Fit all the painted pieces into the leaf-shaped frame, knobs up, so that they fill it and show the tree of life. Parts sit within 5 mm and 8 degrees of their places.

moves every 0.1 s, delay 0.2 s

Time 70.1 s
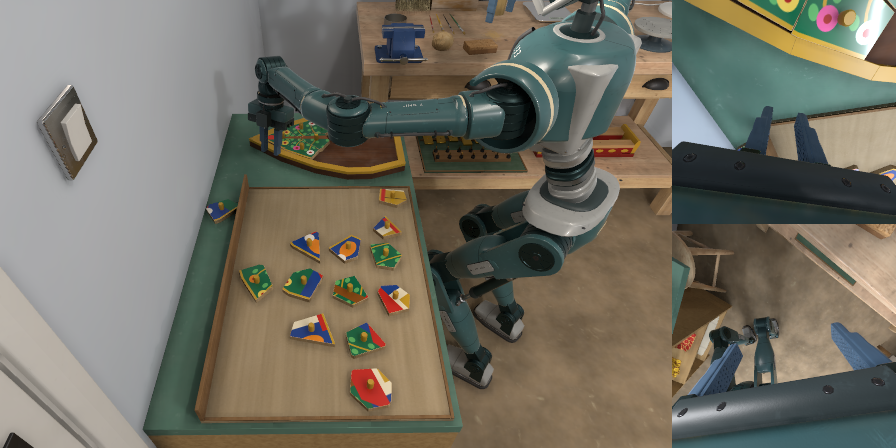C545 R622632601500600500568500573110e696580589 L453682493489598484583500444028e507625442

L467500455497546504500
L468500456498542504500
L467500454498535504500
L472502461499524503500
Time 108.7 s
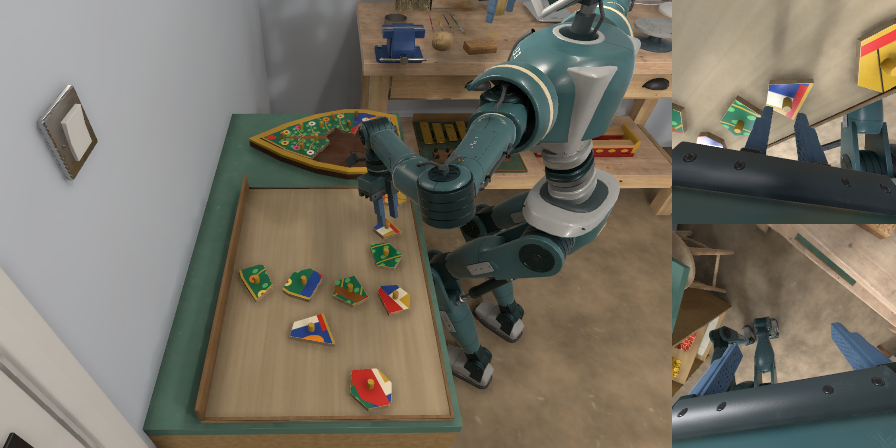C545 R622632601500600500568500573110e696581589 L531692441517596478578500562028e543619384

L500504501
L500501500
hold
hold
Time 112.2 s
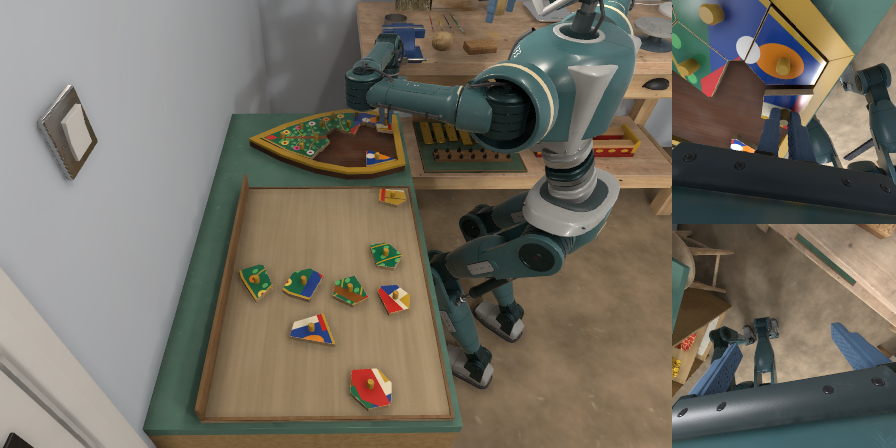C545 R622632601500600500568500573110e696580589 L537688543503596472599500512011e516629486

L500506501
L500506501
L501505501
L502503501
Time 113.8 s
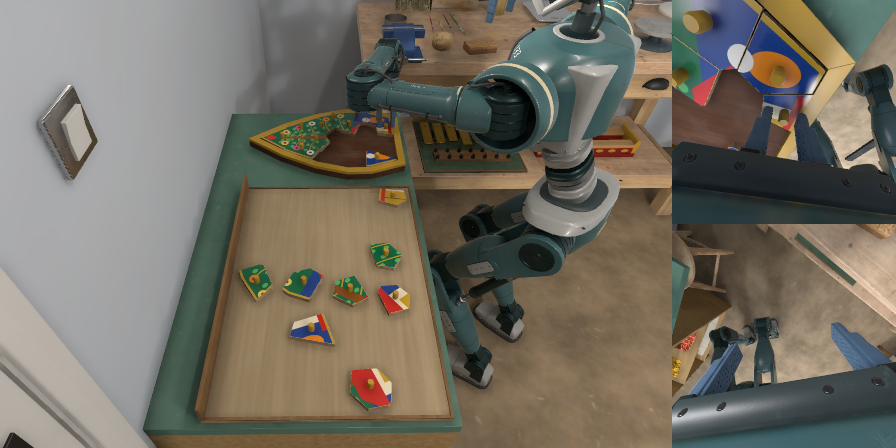C545 R622632602500600500568500573110e696580589 L537690543503596472599500511028e516630487

L477479458501499500500e480486455
L472490448502498500500e480490443
L469498442502498500500
L468501440503498500500
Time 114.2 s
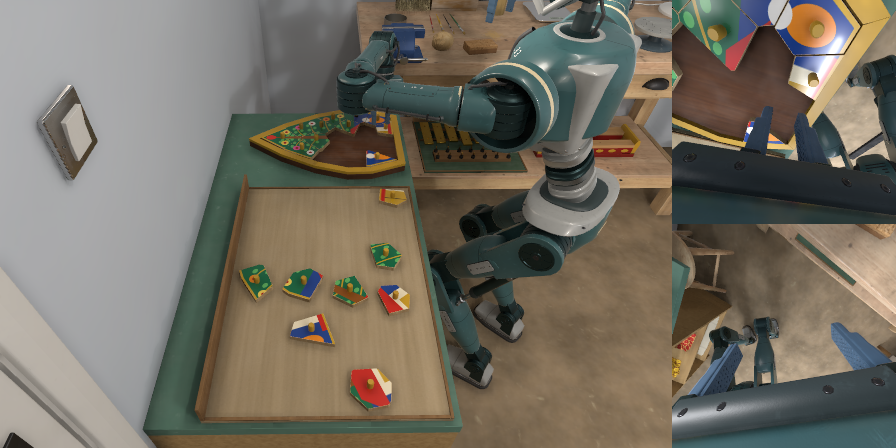C545 R622632601500600500568500573110e696580589 L529682528503597474599500512028e509624470

L468500441503498500500
L468500441503498500500
L468500441503498500500
L468501441503498501500
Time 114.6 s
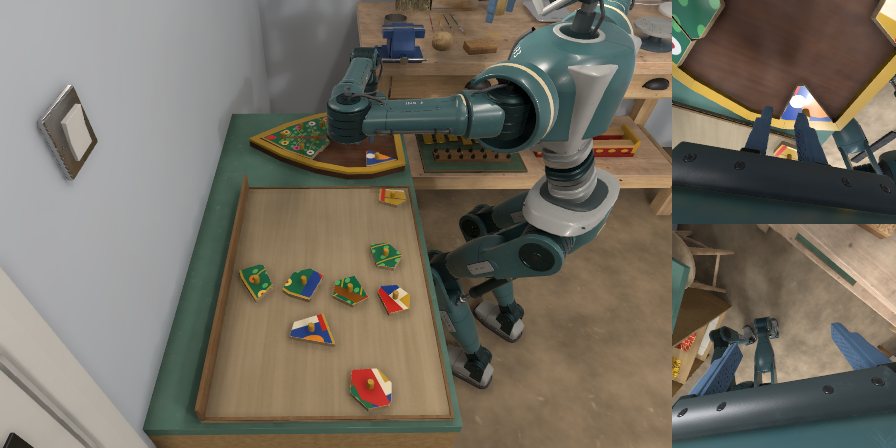C545 R622632601500600500568500573110e696580589 L516682503503598479599500515028e507624440

L469500442503498501500
L468500441503497501500
L468500442504497500500
L467500440504498501500
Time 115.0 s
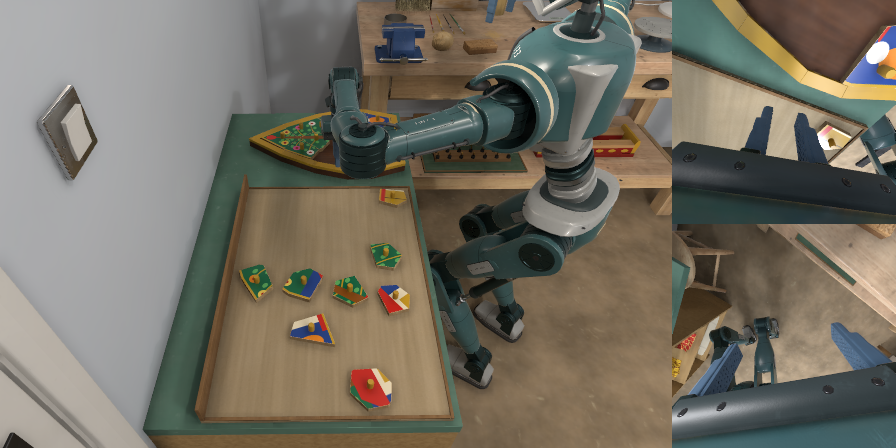C545 R622632601500600500568500573110e696580589 L503682478503599484598500519028e515623413

L468500442503498501500
L468500441503498501500
L469500442503498501500
L468500440503497501500
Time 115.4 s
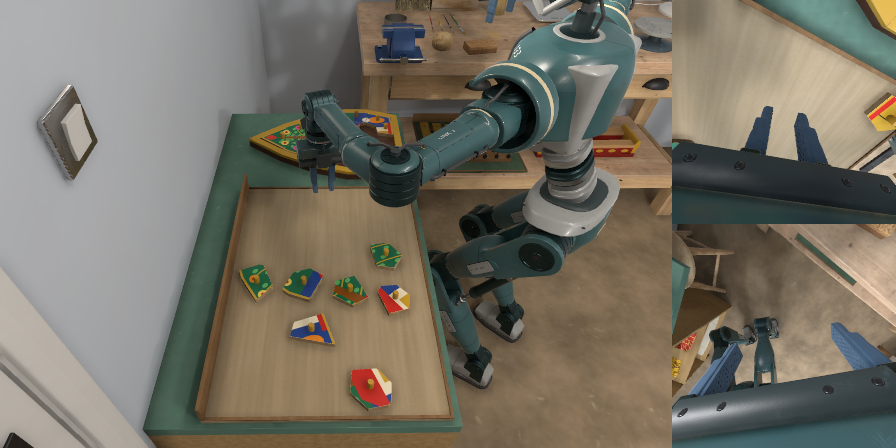C545 R622632601500600500568500573110e696580589 L489682453503599490598500522028e528621396

L468500441503497501500e518499483
L467500441504498502500e515501486
L468500442504498502500e510501491
L468500441503498501500e504500496
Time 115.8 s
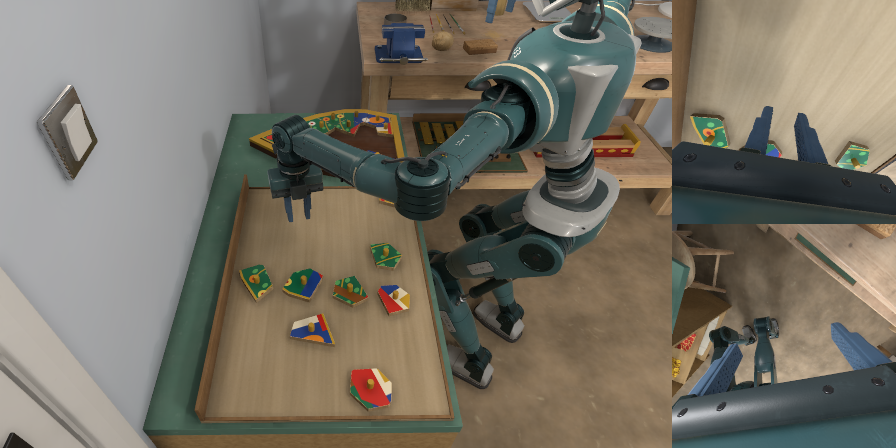C545 R622632602500600500568500573110e696580589 L474682425501600497597500526028e536621388

L470501443502499501500e497500502
L471501446501499501500e492501506
L476501456
L483503472
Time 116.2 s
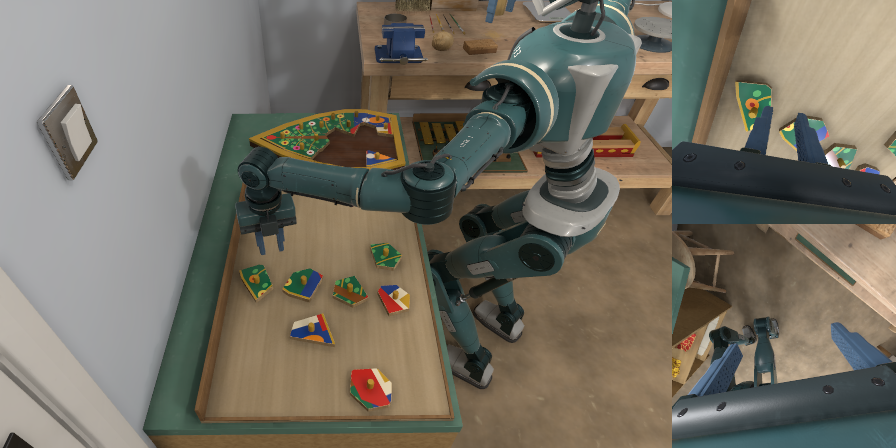C545 R622632601500600500568500573110e696580589 L464682404501600500596499528028e536621388

L491504486
hold
hold
hold
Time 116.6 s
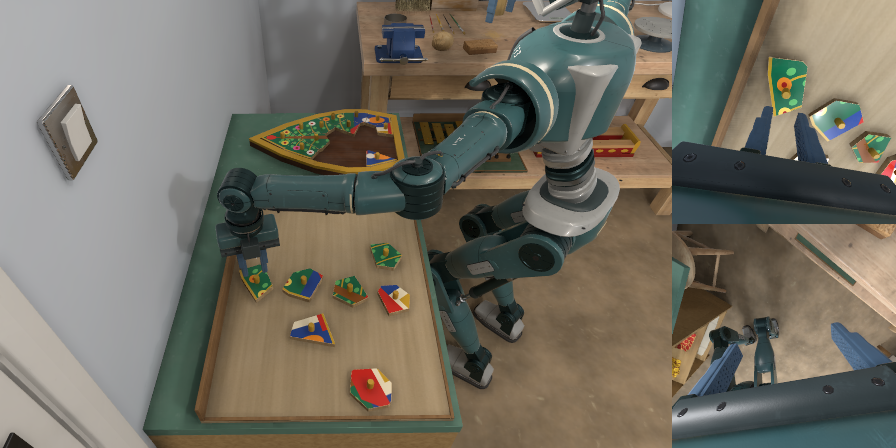C545 R622632601500600500568500573110e696580589 L459683396500600500596500528028e533621391

hold
hold
L498503504
L497508508
L496518509
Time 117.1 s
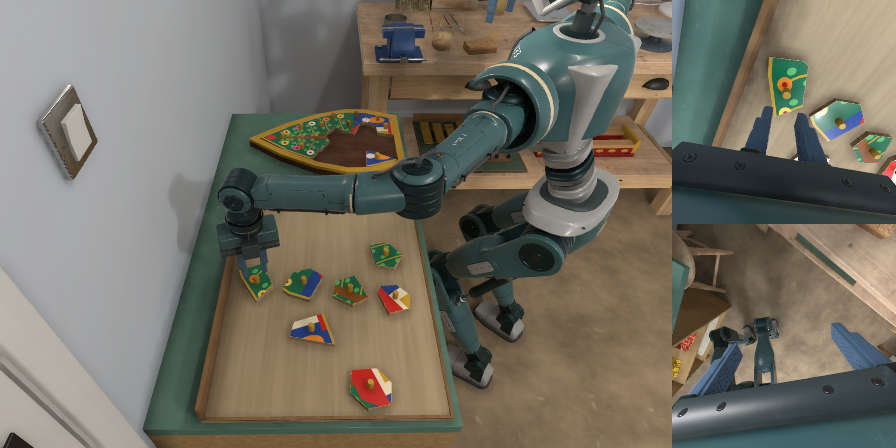C545 R622632601500600500568500573110e696580589 L459684396500600500596500528028e533621391

L497527507
L499526503
L500520501501500500472
L500511500
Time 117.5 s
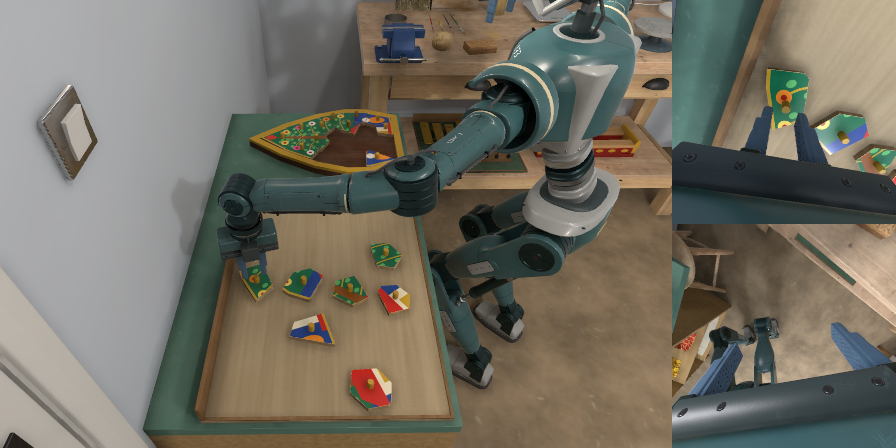C545 R622632601500600500568500573110e696580589 L458693399501600500596500528028e530622393

L500505500
hold
hold
hold
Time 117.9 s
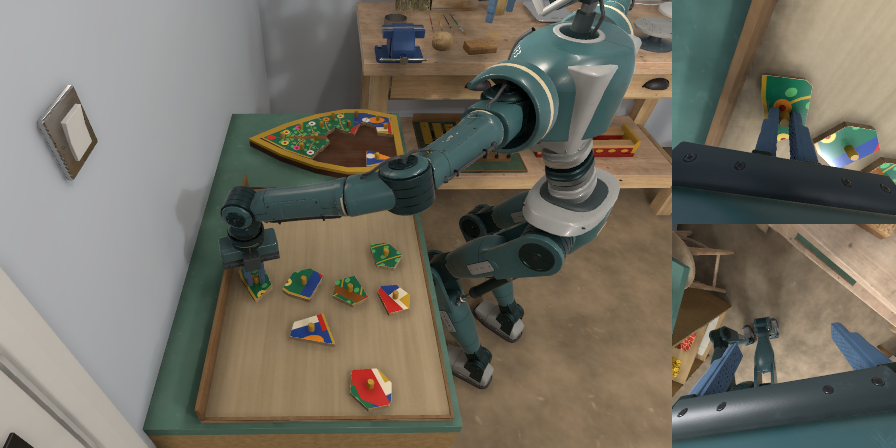C545 R622632602500600500568500573110e696580589 L458696399501600501596499528011e530622394

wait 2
L500493500
L501483503
L504470513
L509463526500499500500
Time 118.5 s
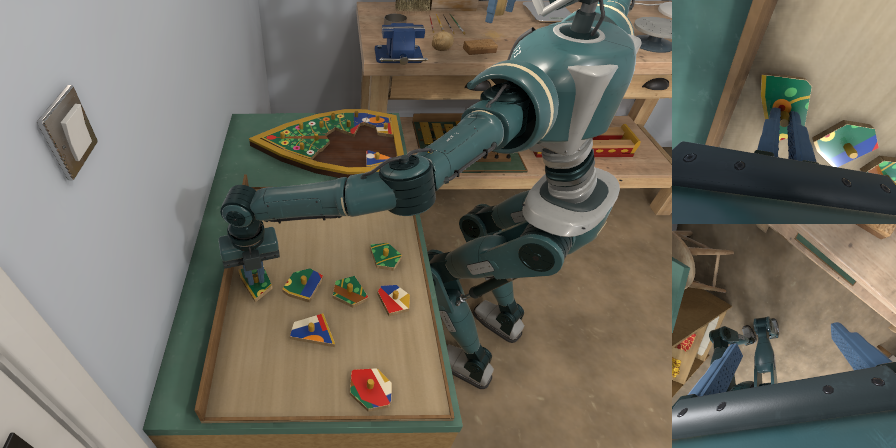C545 R622632601500600500568500573110e696580589 L458693400501600500596499528011e531622393

L515471541500496500500
L519483553500493500500
L522494560500490500500
L523498563501488499500
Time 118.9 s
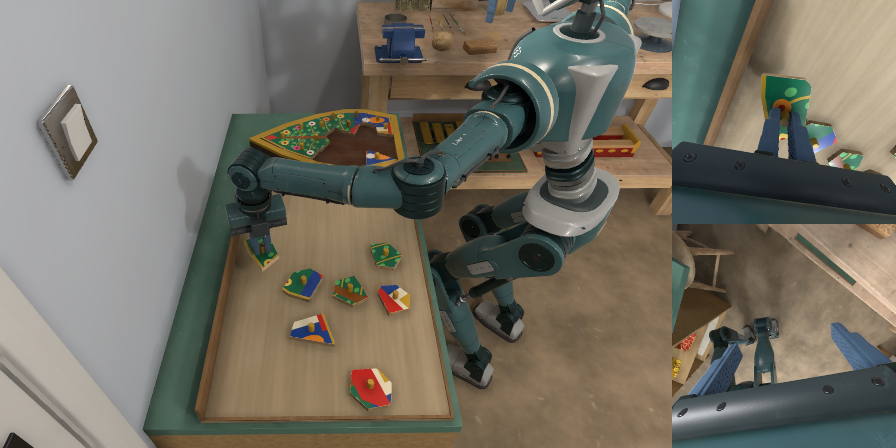C545 R622632601500600500568500573110e696580589 L463681415500600500594500533011e534621390

L523500562501486499500
L522500562501486499500
L522500562501486500500
L523501563500486500500
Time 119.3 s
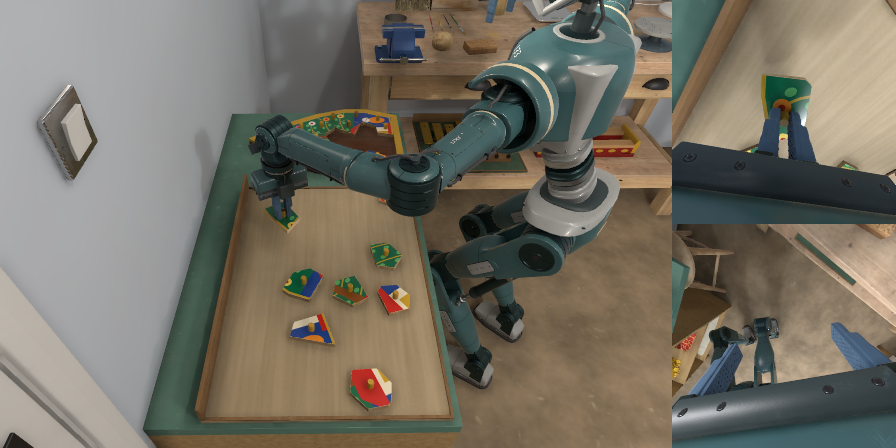C545 R622632601500600500568500573110e696580589 L473680441500600500587500550011e530621393

L523500562500485500500e478502525
Re500498500 L522500561501485499500e477499529
L522500561501486499500
L523500562501486500500
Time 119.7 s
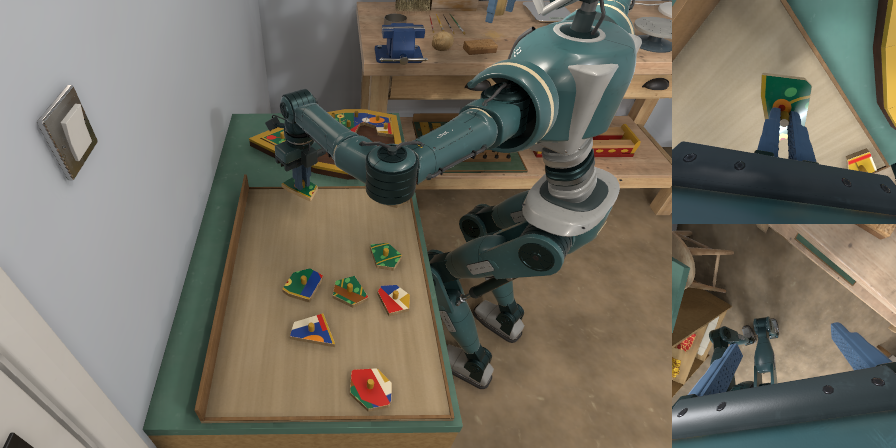C545 R622632601500600500568500573110e696579590 L483681470500600500573500569011e521622404

L523500562500486500500
L522501560500488500500e479501545
L520506555500492500500e483502544
L517513547501496500500e488504538
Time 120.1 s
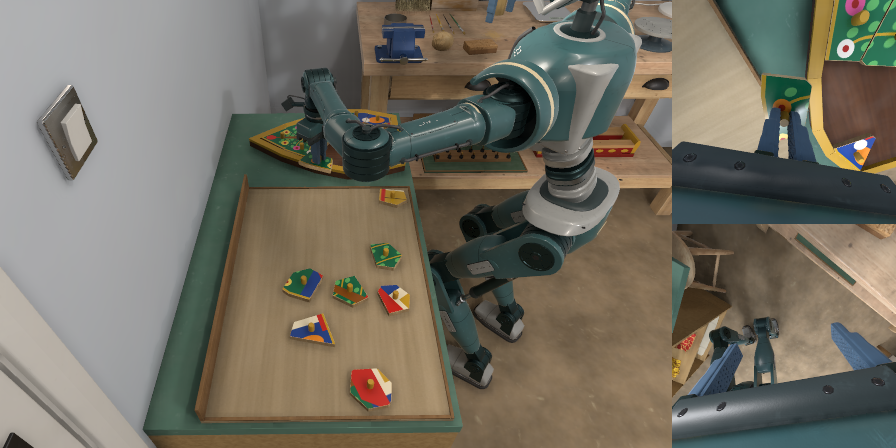C545 R622632601500600500568500573110e696580589 L491681493500600500560500580011e512622421

L511517530501498500500e493506527
L505517512e497504513
L501512502
hold
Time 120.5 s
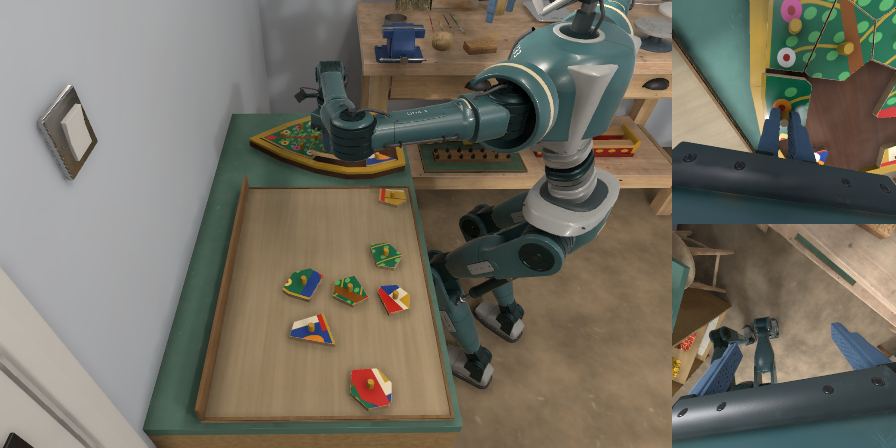C545 R622632602500600500568500573110e696580589 L496687507500600500557500582011e508624433

hold
hold
L500501500
L501503500
L501504500
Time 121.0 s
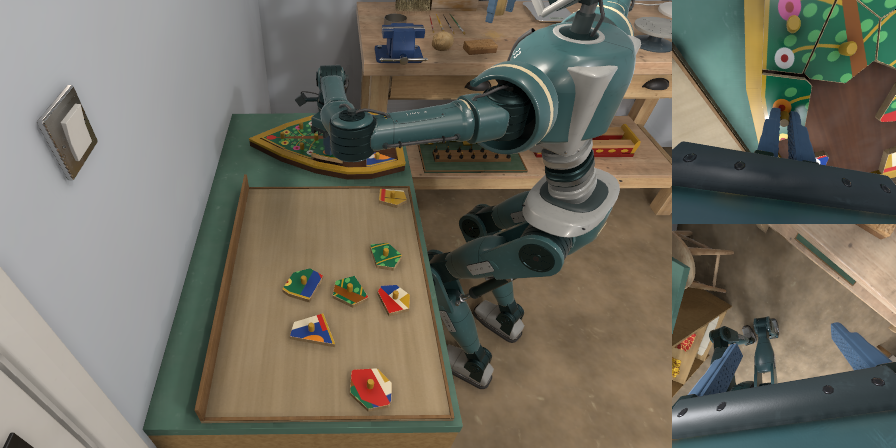C545 R622632601500600500568500573110e696580589 L496688507500600500557500582011e508624433

L501505500
L500506500
L499507500
L498506500
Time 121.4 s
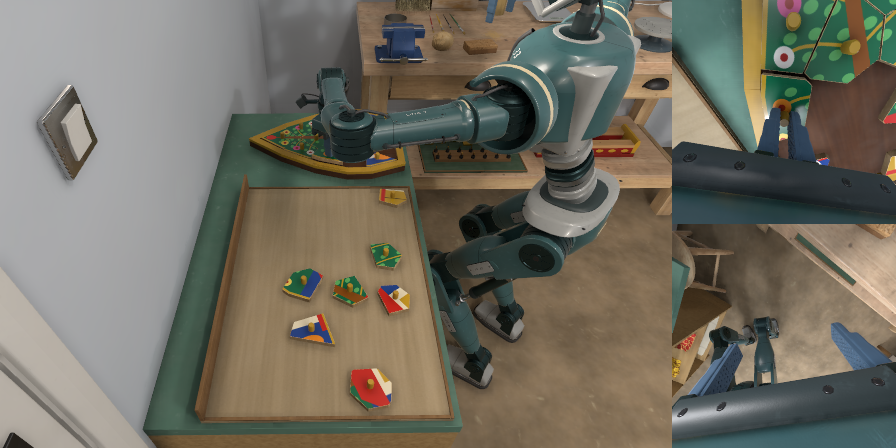C545 R622632601500600500568500573110e696580589 L497690507500600500557500582011e508625433

L498505500
L498503499
L498502499
hold
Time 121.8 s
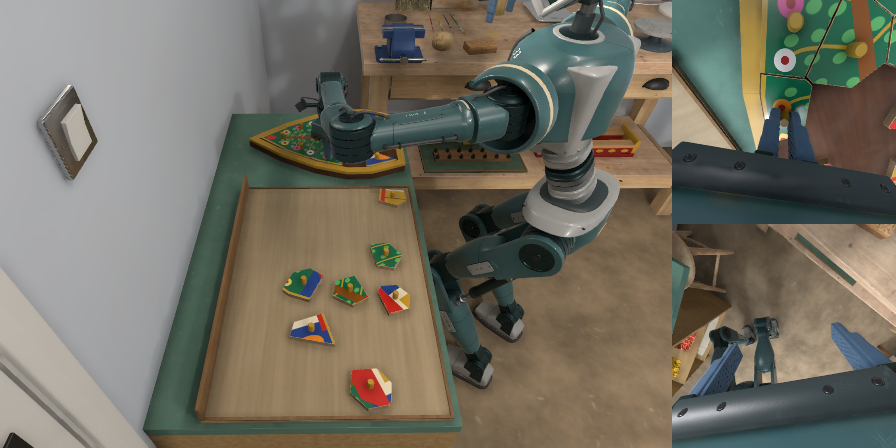C545 R622632602500600500568500573110e696580589 L496693506500600500557500582011e508626433

hold
hold
L500501500500500500517
hold
hold
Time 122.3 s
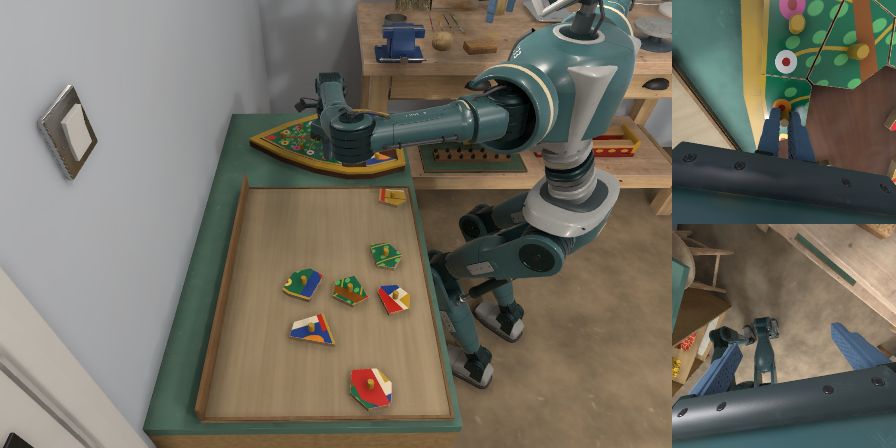C545 R622632602500600500568500573110e696580589 L496693506500600500557500582014e508626433

L500500500
L500496499
L500488498
L503479489
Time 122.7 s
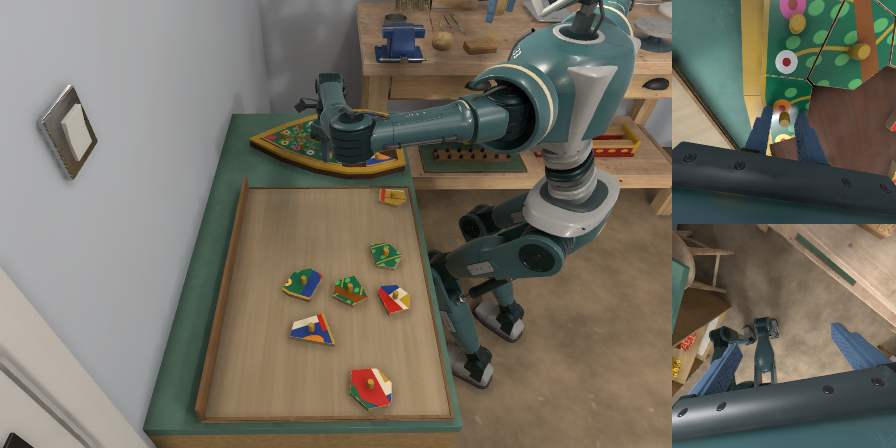C545 R622632602500600500568500573110e696580589 L496692506500600500557500582028e508626433

L509472474500500499500
L515476457499500498500
L518488444498500497500
L520497437497500496500
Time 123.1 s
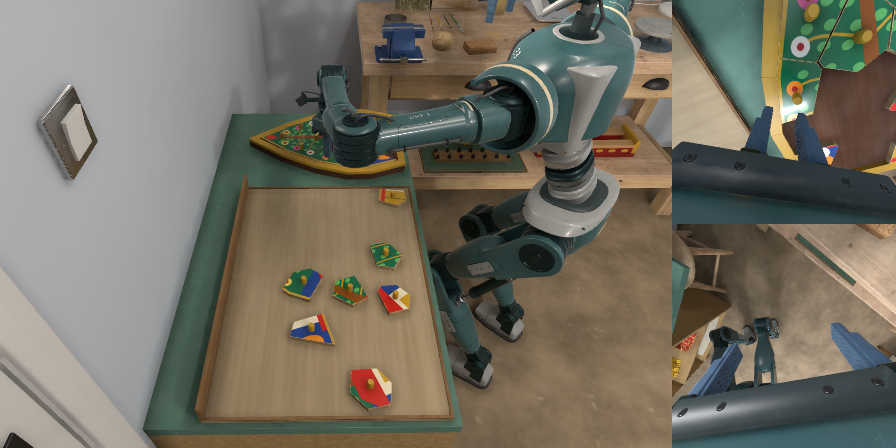C545 R622632602500600500568500573110e696580589 L499683496501600500557500582028e511623423

L521501435497501496500
L522501435497501496500
L522501435496500495500
L521500434496500495500
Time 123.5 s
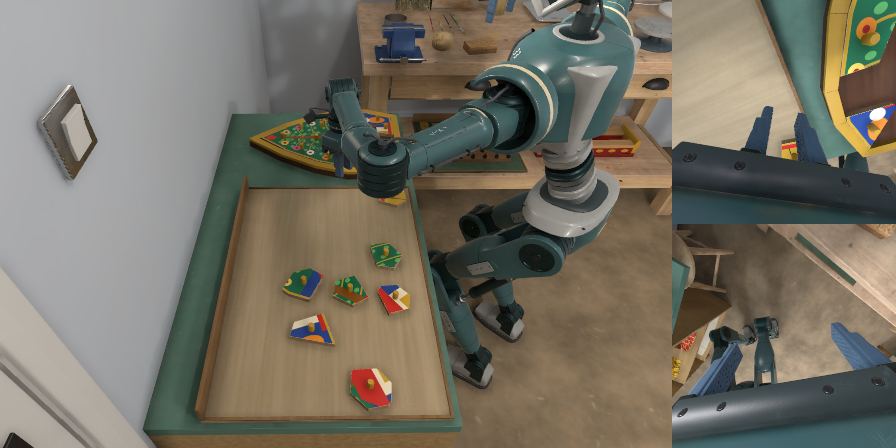C545 R622632601500600500568500573110e696580589 L507682470505600497558500582028e524622400

L521501435496501495500
L521501436496501495500
Re500500501 L521501436496501495500e557496469
L521500435497500496500e559497475
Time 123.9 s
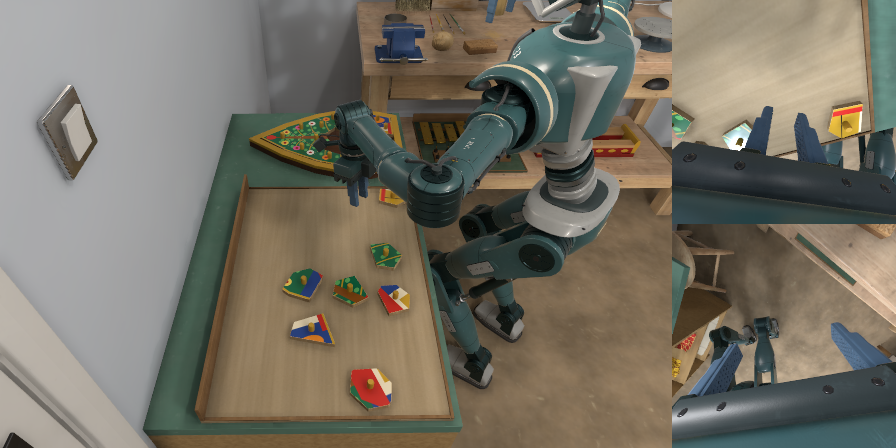C545 R622632601500600500568500573110e696580589 L516682443512599491558500581028e546620382

L521500436497500496500e558495481
L521500435496501496500e556492487
L521501435496501495500e552491492
L520500438497500496500e548491496
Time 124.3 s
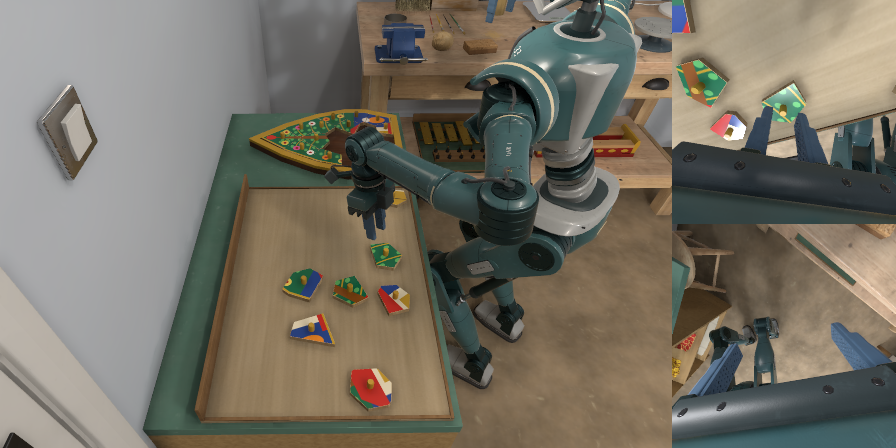C545 R622632601500600500568500573110e696580590 L526682416518598487559500581028e571618373

L518500441497500497500e542492499
L515501451
L511502467
L506501482
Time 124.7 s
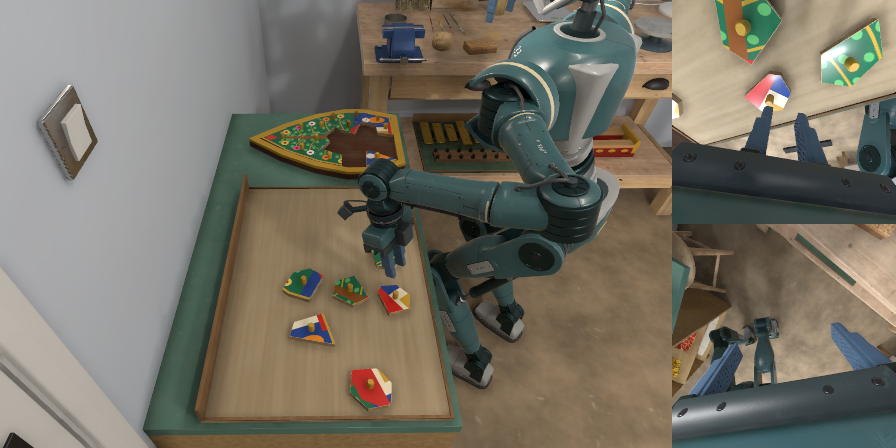C545 R622632601500600500568500573110e696580590 L533682392522596484559500581028e589615372

hold
hold
hold
L500500500
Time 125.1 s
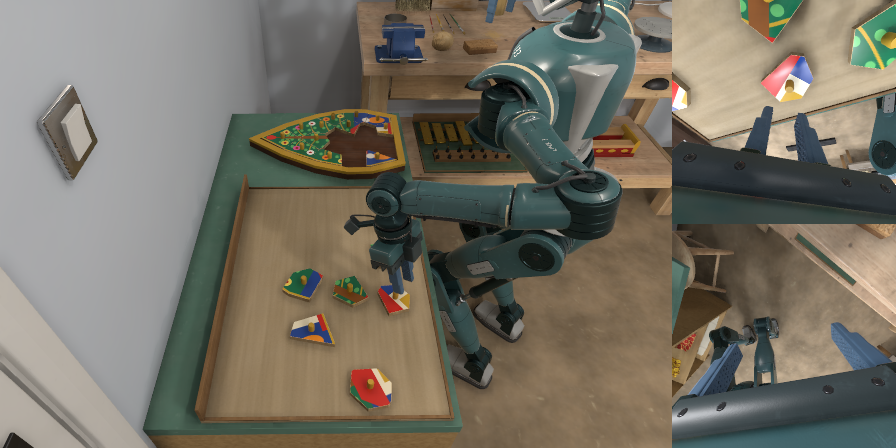C545 R622632601500600500568500573110e696580590 L535682387522596484559500581028e592614373

hold
L497503502
L494508505
L494518506
L496525504e488508499
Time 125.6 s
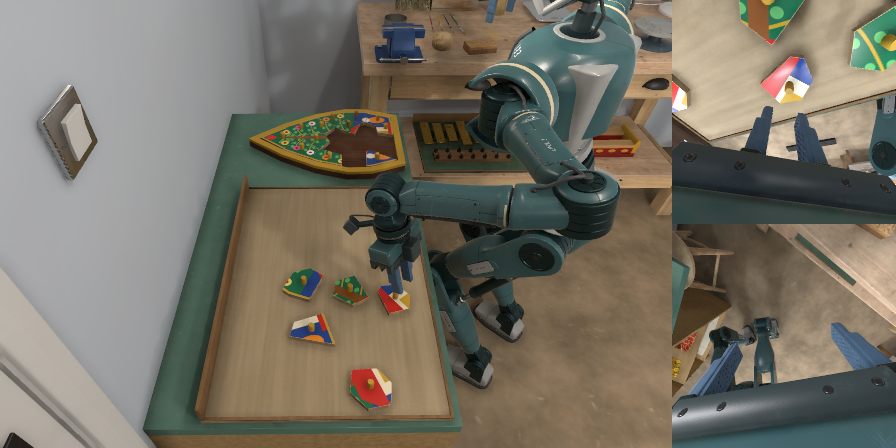C545 R622632602500600500568500573110e696580589 L533685388522596484559500581028e590614373

L497525502e491510499
L499520501500500500472e495507499
L500511500
L500504500
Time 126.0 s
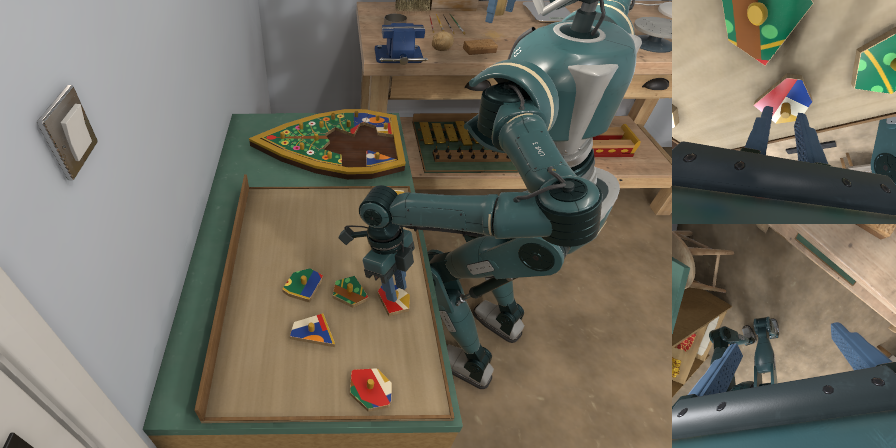C545 R622632601500600500568500573110e696580590 L533693389523596483559500581025e586617372

L500501500
hold
hold
hold
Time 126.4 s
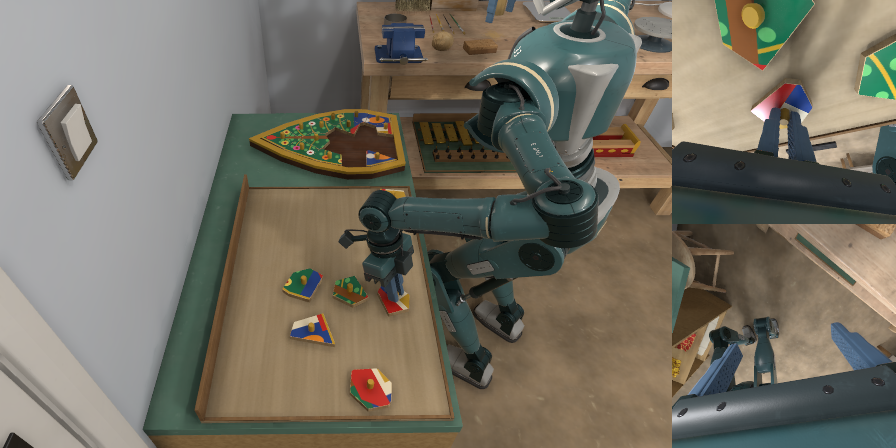C545 R622632601500600500568500573110e696580590 L533694389523596483559500581011e586617372

hold
L500492501
L499482504
L495470517e497496500
L491465533500501500500e485500500
L487474550500503499500
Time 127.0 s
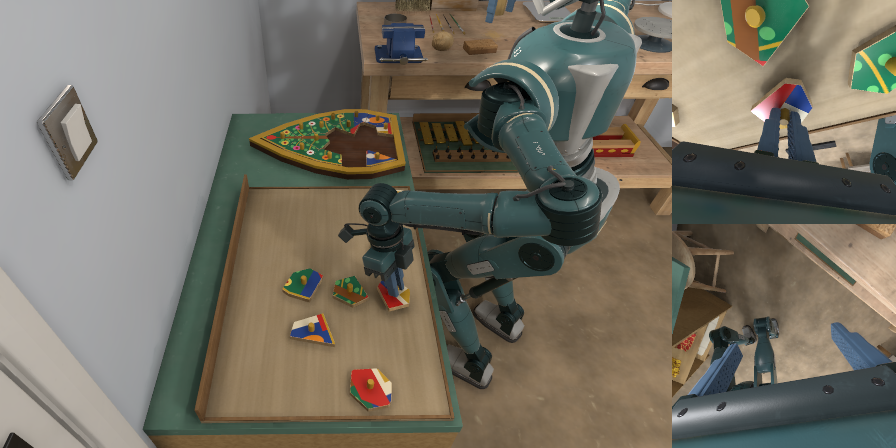C545 R622632601500600500568500573110e696580589 L532688392522596484559500581011e586616372

L485488561500505499500
L485497567500507500500e440508509
L487499568500509500500
L489499568501510500500
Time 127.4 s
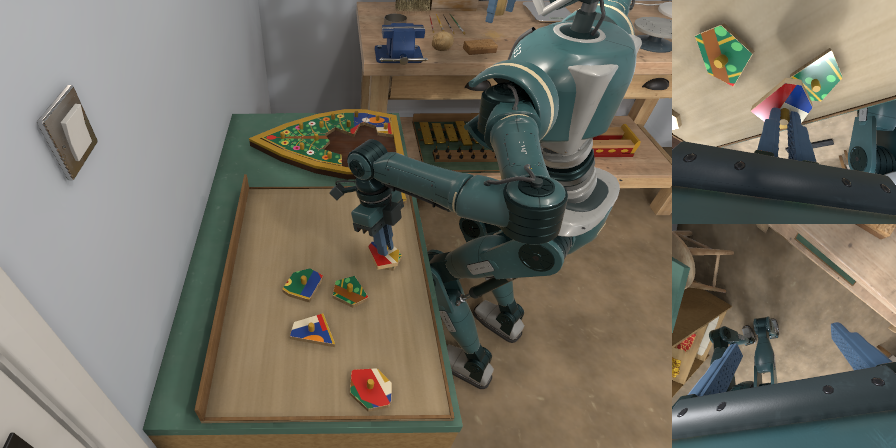C545 R622632601500600500568500573110e696580589 L526681416521596482564500577011e567617374

L489500569501511500500
L491500569500510500500
L492500568500510500500
L494500570501511500500
